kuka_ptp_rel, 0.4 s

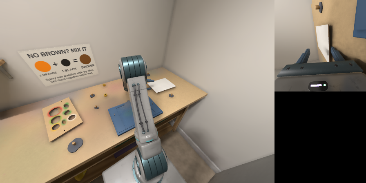R joints 12 32 -5 111 -87 70 52, 492 -342 50, -10 -96 -26, 4 26 -97, 73. Torso joints 313. Base. Head -31 40. Camera -4 106 533, 65 -40 -65, -52 -85 0

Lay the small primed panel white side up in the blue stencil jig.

PTP_REL {A1 2.58, A2 0.58, A3 0.90, A4 -0.55, A5 -1.73, A6 -0.73, A7 0.10}
